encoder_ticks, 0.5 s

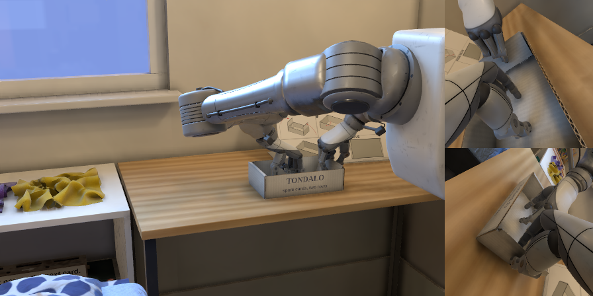R joints 53 39 -61 103 58 -57 -21, 655 -50 809, 31 -11 -94, 9 99 -9, 4, tips 17 38 132, 17 68 134, 7 47 74, -11 45 65. L joints 62 43 -69 88 96 -50 -38, 660 91 778, 0 -1 -100, -10 99 -1, 32, tips 13 -15 133, 17 -78 135, 7 -47 79, -11 -44 70. Torso joints 676. Base. Camera -708 713 1305, 92 -28 -27, -29 -96 -1
2652,2490,1356,3222,2713,1399,1804,4,17,38,132,17,68,134,7,47,74,-11,45,65,2749,2537,1259,3049,3138,1483,1618,32,13,-15,133,17,-78,135,7,-47,79,-11,-44,70,676,0,0,2048

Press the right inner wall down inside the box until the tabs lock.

2583,2528,1425,3187,2937,1569,1563,0,16,53,127,22,43,125,7,47,72,-11,45,64,2734,2527,1262,3029,3149,1489,1589,36,13,-15,134,16,-87,136,7,-47,79,-11,-44,70,675,0,0,2048
